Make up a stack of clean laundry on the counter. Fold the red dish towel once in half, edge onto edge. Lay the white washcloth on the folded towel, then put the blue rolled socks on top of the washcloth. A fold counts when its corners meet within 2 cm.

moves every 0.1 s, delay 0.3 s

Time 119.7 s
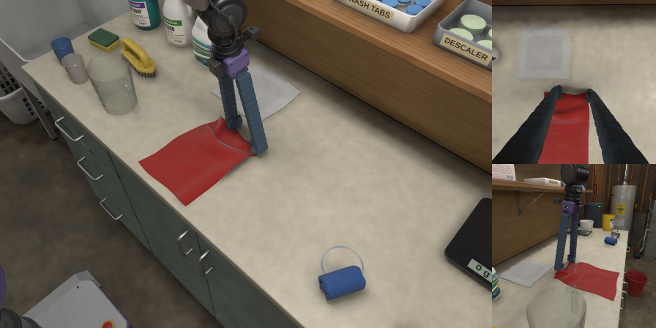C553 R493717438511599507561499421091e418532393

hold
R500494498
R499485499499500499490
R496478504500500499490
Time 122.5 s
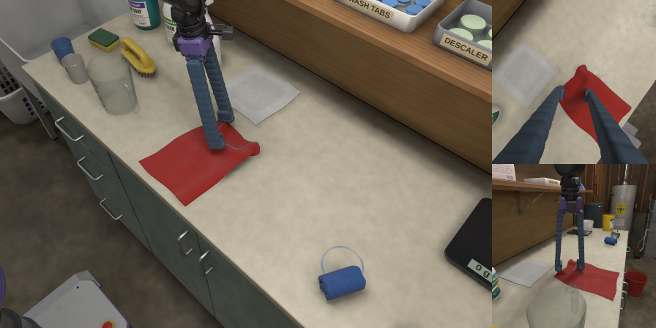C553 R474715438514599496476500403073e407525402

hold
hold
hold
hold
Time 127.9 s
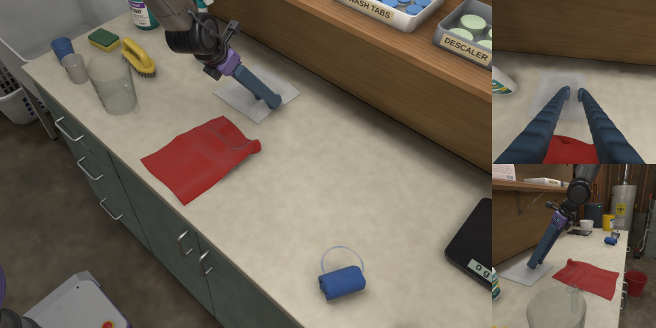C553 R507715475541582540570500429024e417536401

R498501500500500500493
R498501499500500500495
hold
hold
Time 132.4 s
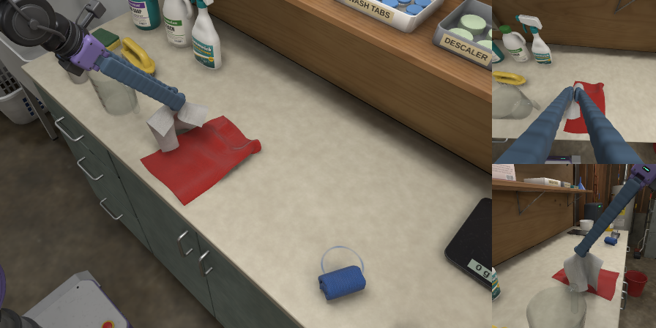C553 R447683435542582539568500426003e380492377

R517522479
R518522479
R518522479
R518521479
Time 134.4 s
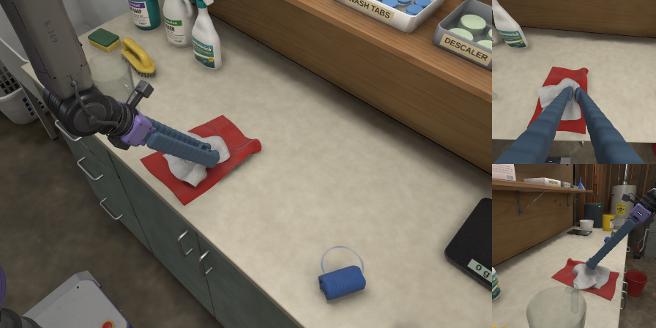C553 R466707414542582538567500426017e412512370

R499492499498502498500
R497488498496503498520
R491483498491503501500
R485482497487503505513
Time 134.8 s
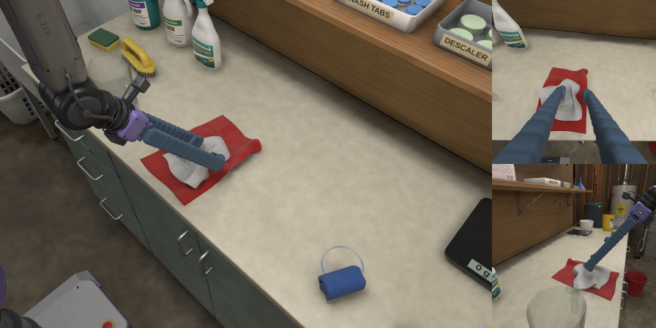C553 R466705414545582535565496424068e409511372

R481489501488500511500
R481499504490497515500
R485504500490496517505
R483504501491496518500
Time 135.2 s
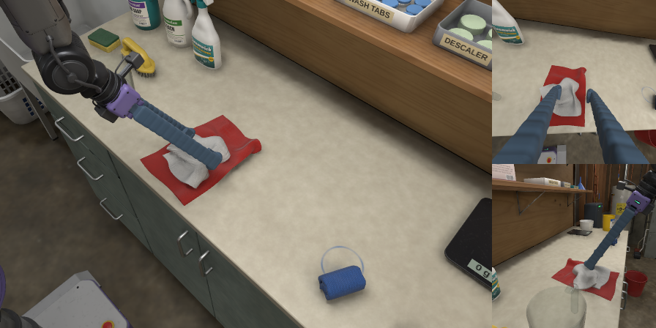C553 R460700414540589522564490424092e394501377

R481504503493496518500
R485503505496497514500
R494501502
hold
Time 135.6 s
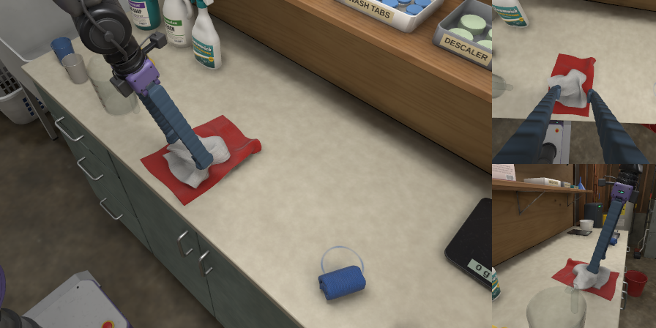C553 R453702414512599510570499429097e395501378

R499498498501500500500
hold
hold
R498499502500490500497
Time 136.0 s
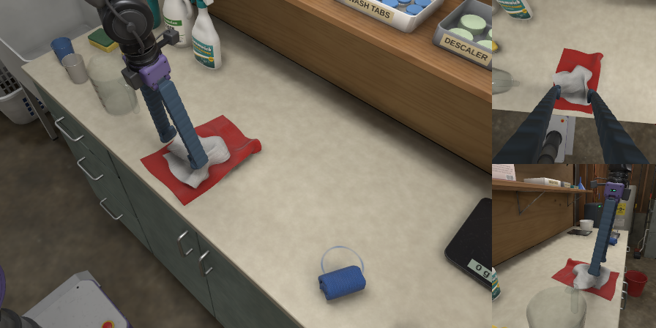C553 R452702414510599510571500429097e396503379

R497499504500479500494
R497500506500474500500
R496500507500472500500
R495500507500470499497
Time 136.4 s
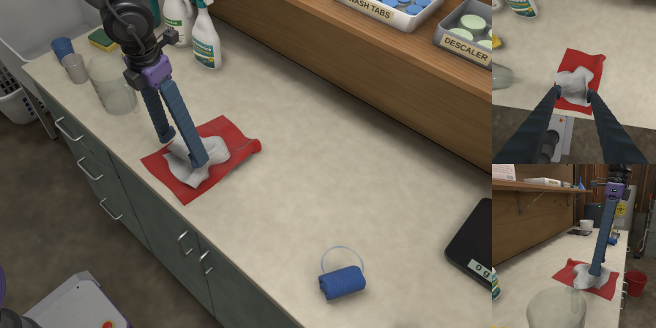C553 R451703416507599511584500445091e397503378

R496499508501467499500
R496500509501465500496
R495501509500463500500
R494501509500461500497
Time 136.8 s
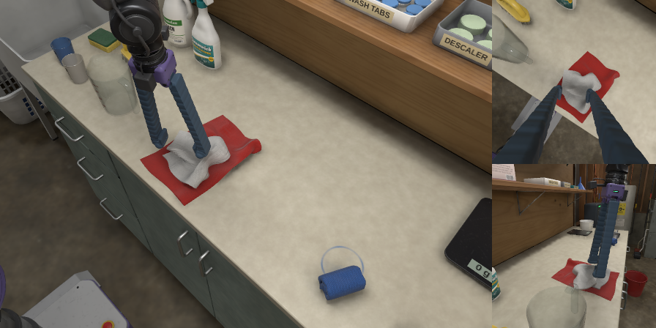C553 R449703420502599514599500489084e399505379

R493500509500460500500
R495500509501460500496
R495501509501461500500
R494504509500463500500
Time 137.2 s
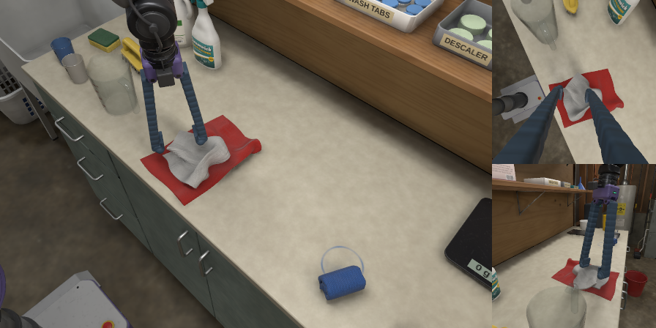C553 R447704424493599512589500547077e402508381

R495510507500472499500
R497517504501483499500
R499520501501492500500
R500519499
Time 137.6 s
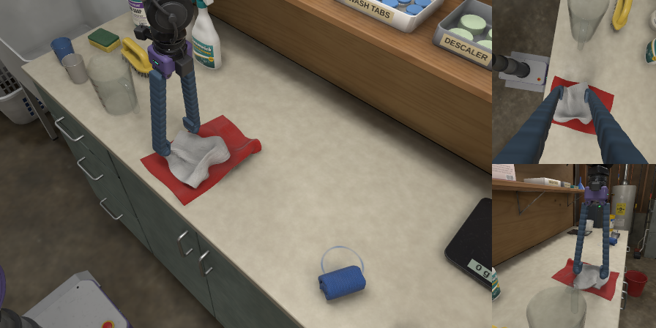C553 R445707427489599508559501581077e404513387

R499515500
R499510499
R499504499
hold
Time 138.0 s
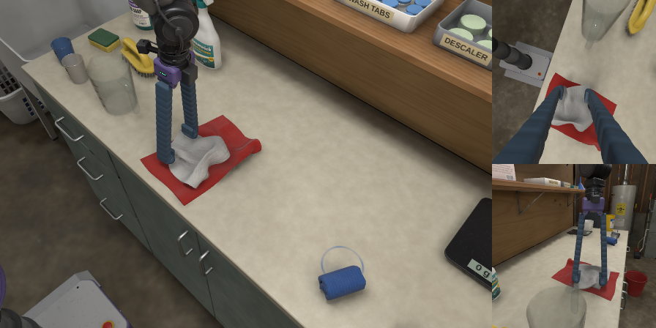C553 R445716428488599507553500585077e409519390

R499502499500500500500
hold
hold
R502502501500503500508
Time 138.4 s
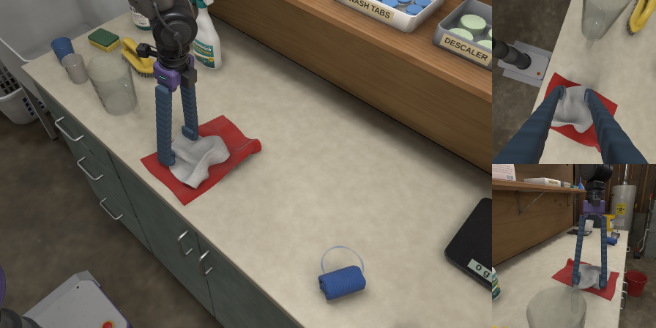C553 R445716427488599508553500585077e409519390

R504502502500505500518
R505503503500505500500
R505503503500505500511
R506502504501505500500
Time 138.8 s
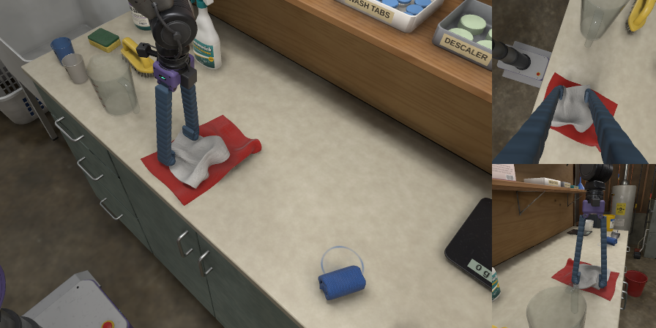C553 R446716428489599508557500582094e409519390

R505502503501504500500
R503502502
hold
R500502501500501500500
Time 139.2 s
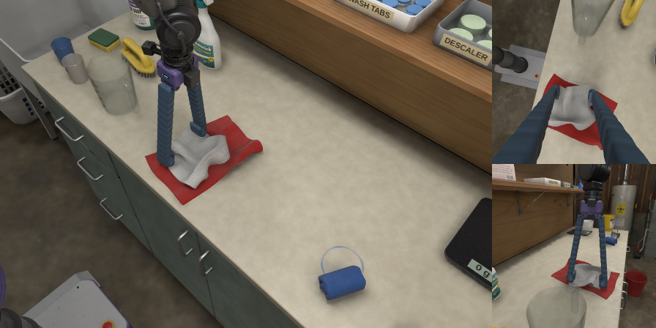C553 R448717429489599509561500579104e410520390

hold
R500502500
hold
R499499501497501503500
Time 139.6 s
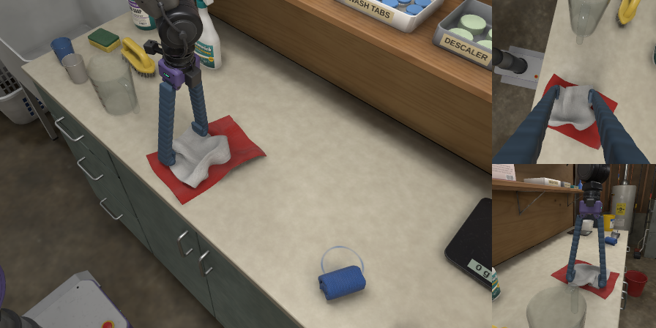C553 R449717430489599508562500579104e410520391

R499496502493503506497
R498496504493508507500
R496497506495513505497
R496500506499514501500
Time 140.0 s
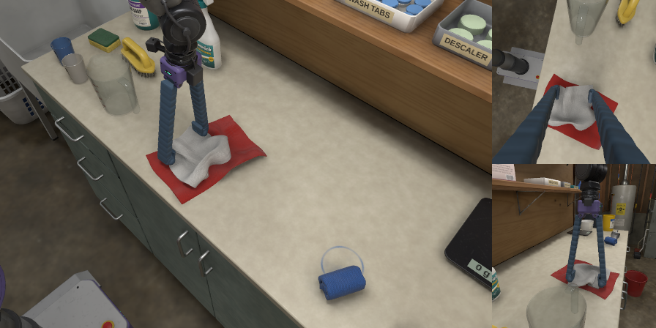C553 R449715431485599503564508576101e411523393

R496503506503513497500
R497505503506508494500
R499505500506503494500
R499503499
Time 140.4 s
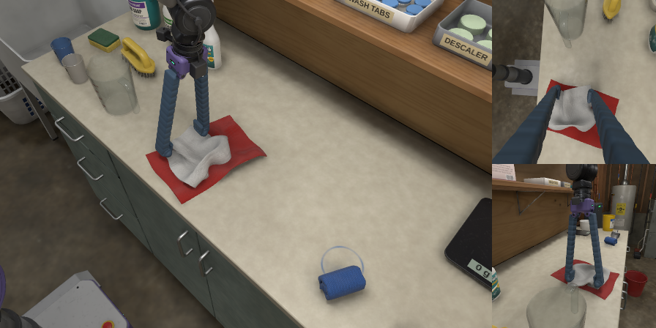C553 R448715433486599506576507564098e410522393

R500502499501500499500
hold
hold
hold
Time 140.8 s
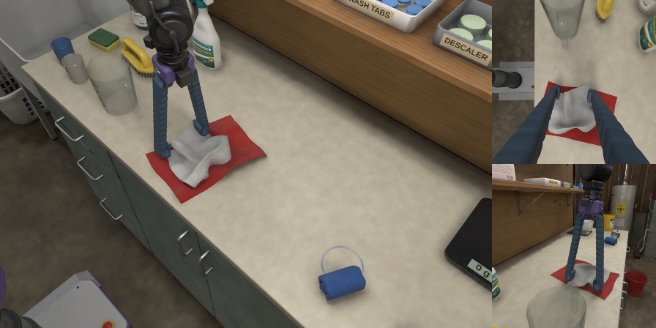C553 R447716433492599512578499562098e408519391

hold
R500502500501500500509
R501503501
R503503502500501499517
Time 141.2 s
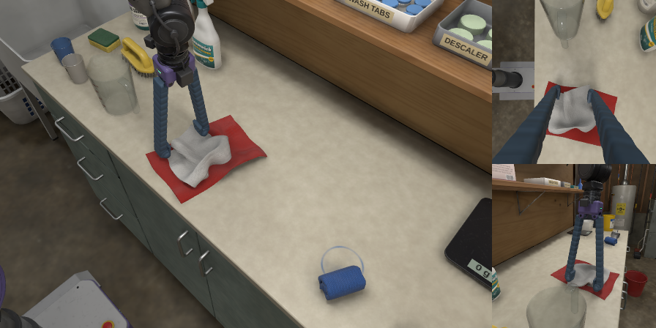C553 R447716433492599511578500563098e408519391

R503502503
R503503503501500499509
R504503503
R503502502501501500500
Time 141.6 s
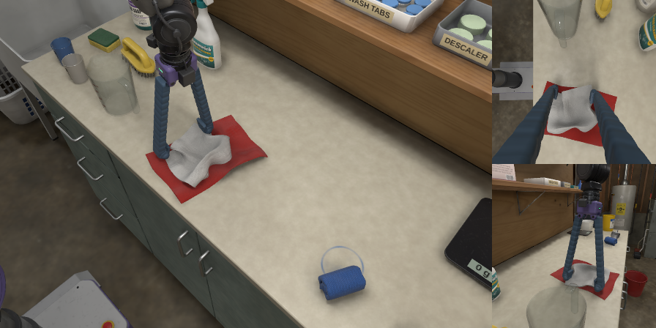C553 R448717434492599511578500562116e409520392

R503502502
hold
hold
hold
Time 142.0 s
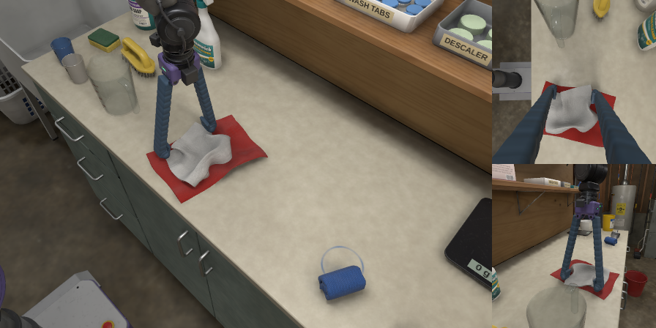C553 R450717435491599511579500562125e409521392

R500492500
R500480500
R500469499
R503463495500502500500
R511467487499507500500
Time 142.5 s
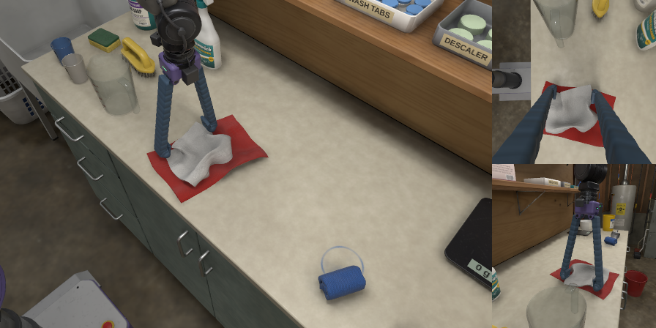C553 R450715436492599511579500562125e408519391

R520475478499511501497
R528485468499516501500
R534493462498520501496
R536496460498521501500
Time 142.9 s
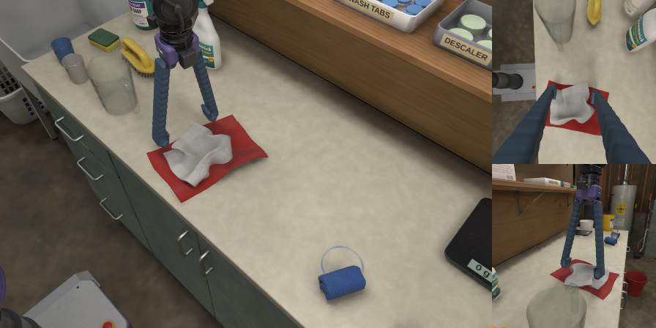C553 R454701432493599512583499556125e404511384

R536496460497521500500
R535497460497520499500
R535496461497520499495
R535496460497521500500
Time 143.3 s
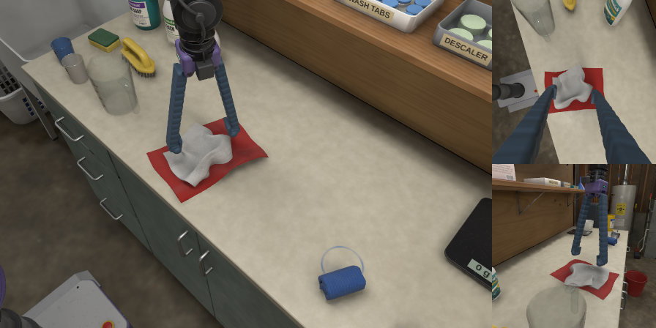C553 R470698414494599512597503526123e410512373

R536496460497521500500
R536496461497520499500
R535496461497520499496
R536496460497521500500
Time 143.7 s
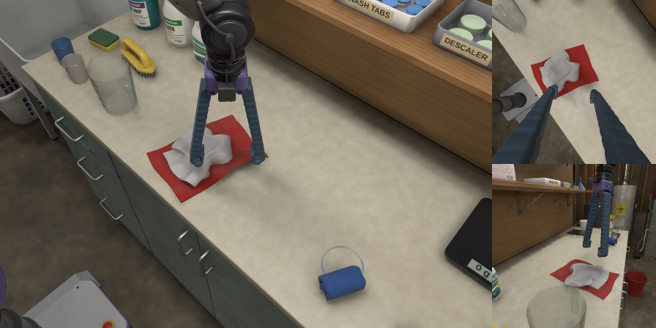C553 R486697397496599511600504494118e417515364

R535496460497521500500
R535497460497521500500
R535496461497521499497
R536496460497520499500
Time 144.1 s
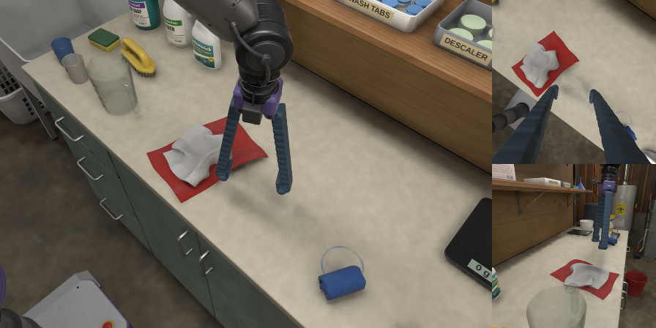C553 R502696380498600508593505464114e424520355

R536496460498520499500
R535497461498521500500
R536496460497521499496
R536496461497521499500
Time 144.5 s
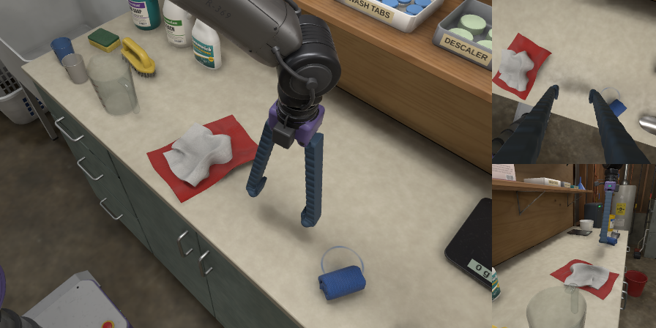C553 R516695366499600506580504440111e431528347

R535496462497520499500
R534497461498519499500
R532497464498519499500
R525497471498515499500
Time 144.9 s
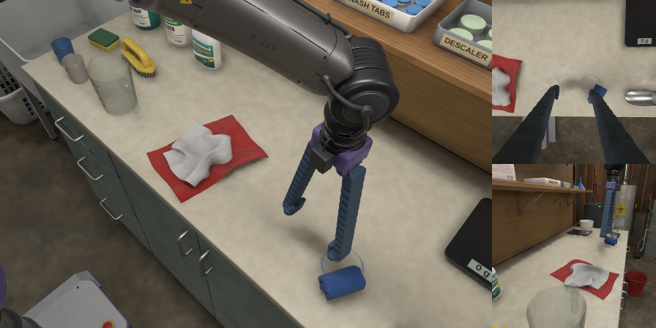C553 R532694349499600503556503418107e439539339

R518497480498511499500
R509498489
R503498496
hold
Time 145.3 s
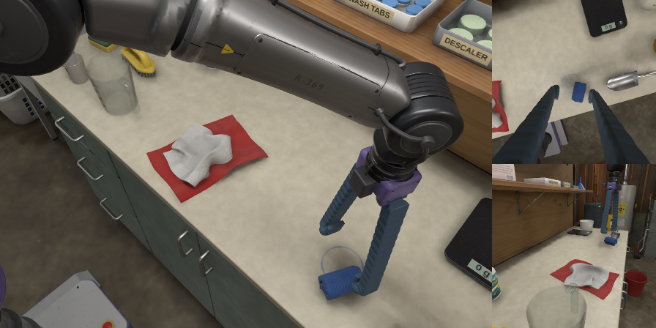C553 R546693334499600501532501405107e445550333

hold
hold
hold
R495506497500501500497
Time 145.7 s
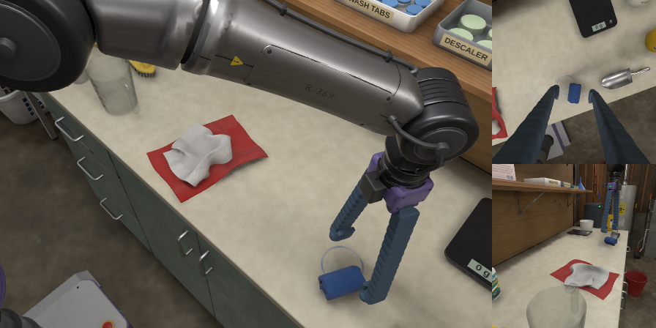C553 R547693333500600500532500405107e445550333

R491516495500501500493
R490524494500501500500
R491528495500501500497
R494530497
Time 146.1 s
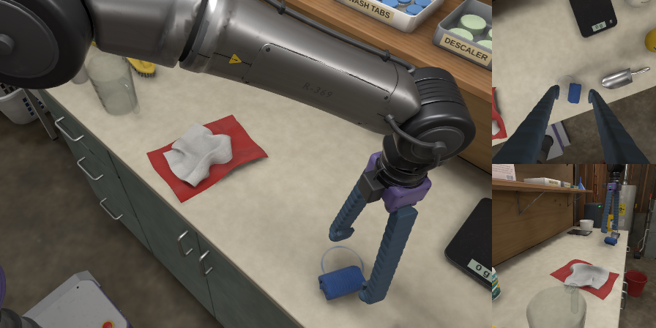C553 R545696333500600500531500405100e445550333

R498528499
R499522500
R499514500
R499506499
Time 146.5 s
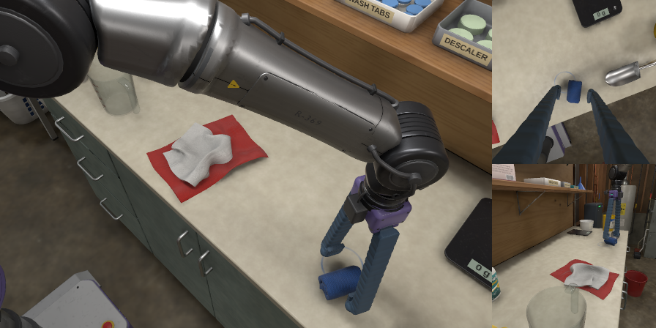C553 R542710331499600500530500405097e447554332

R499501499500500499497
hold
R499498500500500500460
R500498500500500500460
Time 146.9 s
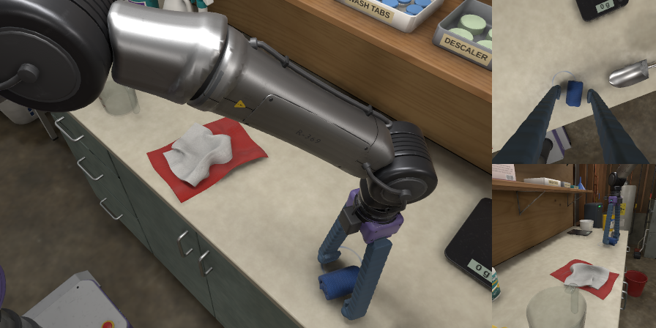C553 R542714331500600500530500405097e448556332

R500499500500500500460
hold
R499498499500500500462
hold
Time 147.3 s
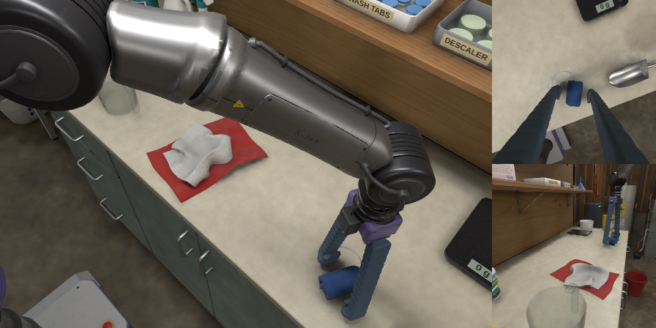C553 R542714331500600500530500405079e448556332

hold
hold
hold
hold
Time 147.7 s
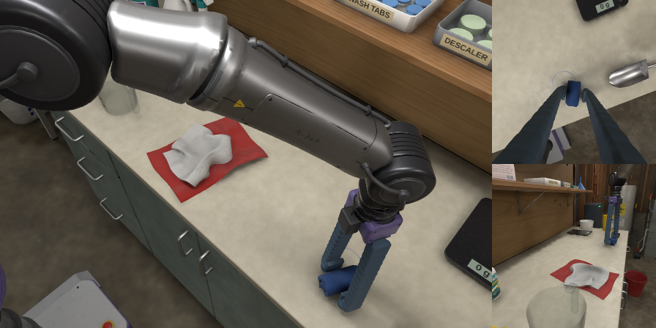C553 R542714331500600500530500405052e448556332

hold
hold
hold
R498488502
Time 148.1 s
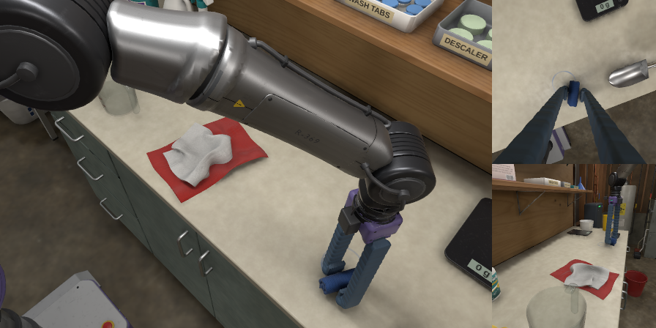C553 R542714331500600500530500405044e448556332

R495477505
R491464509
R487458513
R480460522500499501500
R473468532500498501500
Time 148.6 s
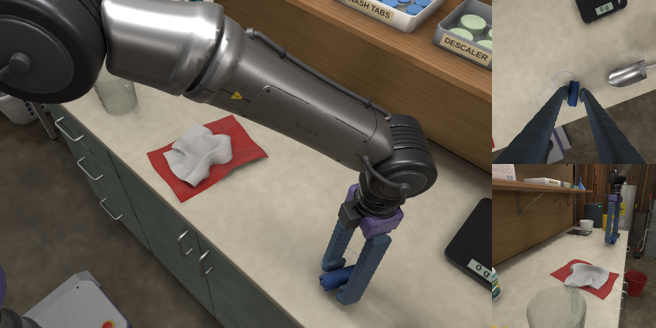C553 R541706333500600500530500405043e445549334

R467481540500496501500
R463491543501495501500
R462497545501496501500
R461498545501496502500
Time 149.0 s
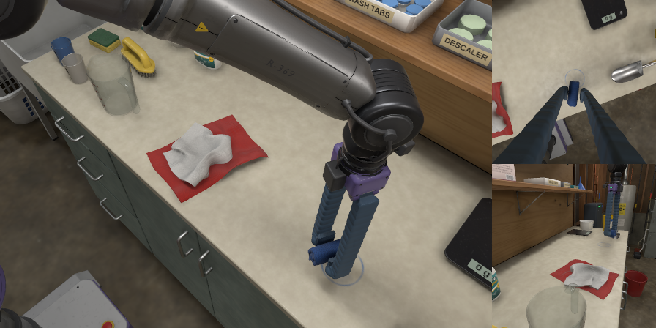C553 R532693344501600499532499405043e435533341

R461498546501496502500
R462498545501495501500
R461497545501495501500
R461498545501496502500
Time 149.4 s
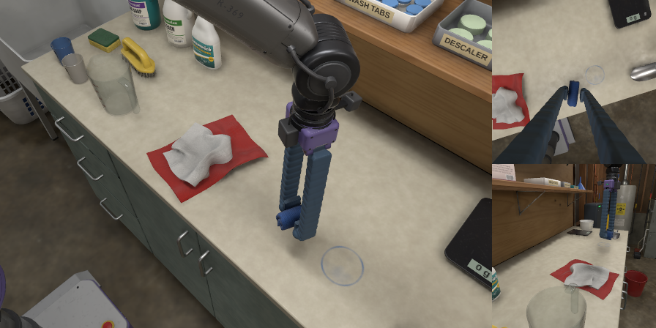C553 R515693364501600500538499408043e426522352

R461498545501496502500
R462498545501496501500
R461497545501495501500
R461498544501495502500
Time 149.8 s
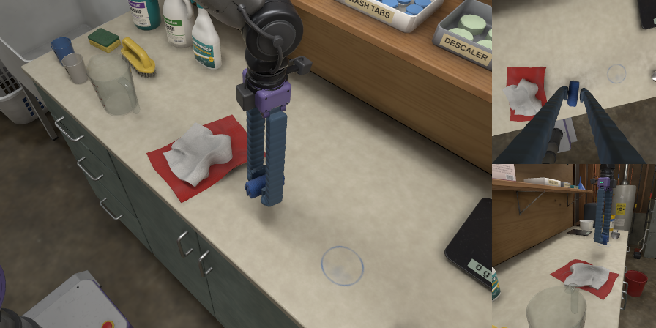C553 R498693383501600499544499410043e417515363

R462499544501496502500
R462499545501496501500
R461498545501496501500
R463499542502496501500
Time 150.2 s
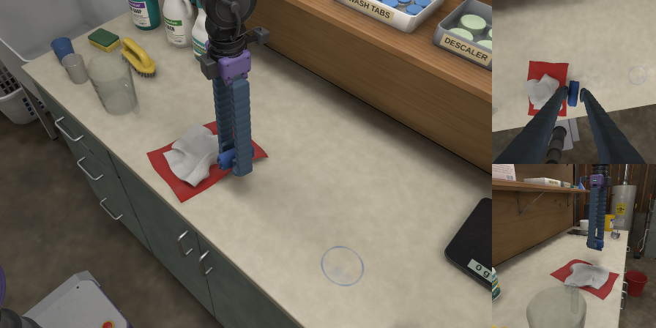C553 R479692406501600499551499414043e408511375

R471506535502496502500
R477514525501497502500
R486522516
R492526510
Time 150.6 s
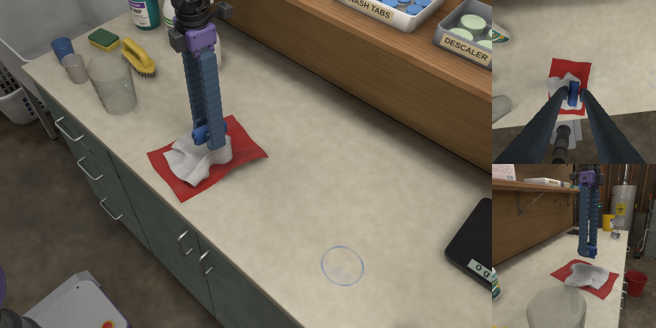C553 R464693424501600499556499417043e400509385

R495527505
R497527502
R497522501
R498515501
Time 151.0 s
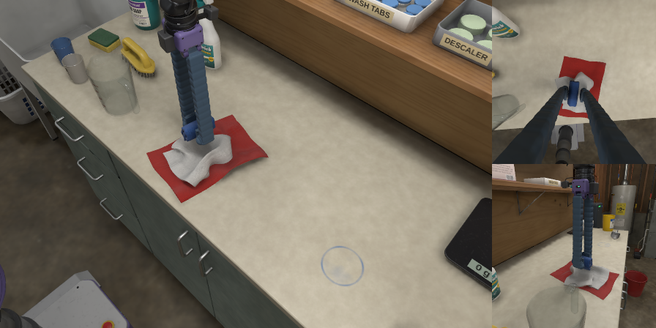C553 R460705429500600499557499418043e403515392

R498507500
hold
hold
hold
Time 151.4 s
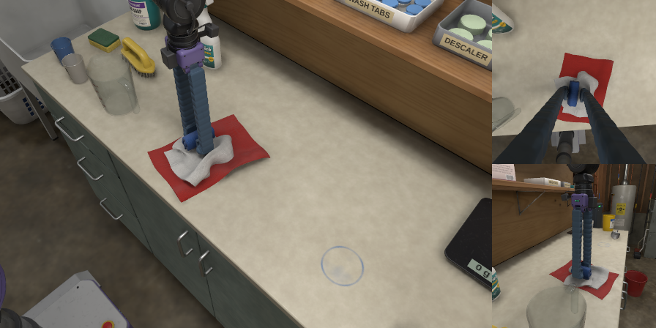C553 R459713430499600500557500418043e406519394

hold
R499499499500500500512
hold
hold
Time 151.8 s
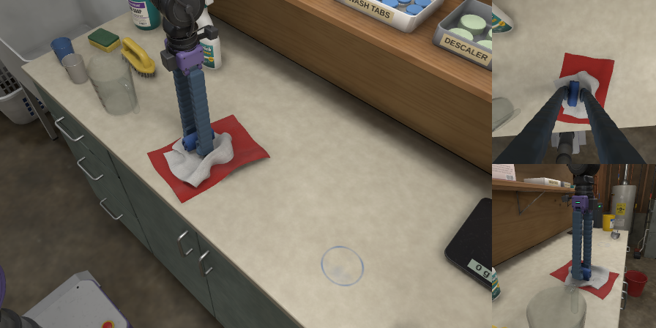C553 R459713430500600500557500418043e406519394

R500498500
R500498500500500500518
hold
hold
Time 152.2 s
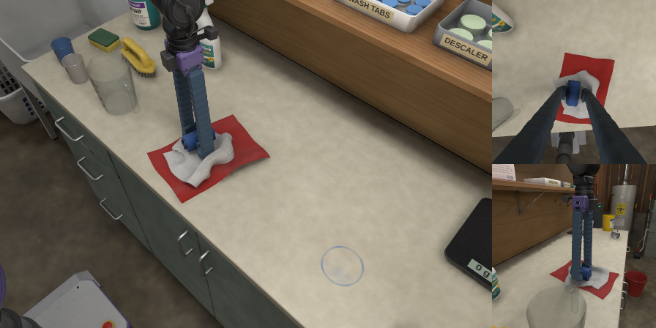C553 R459713429499600500557500418056e406519394

hold
R499498499501500499503
R499490499
R499479499500500500505
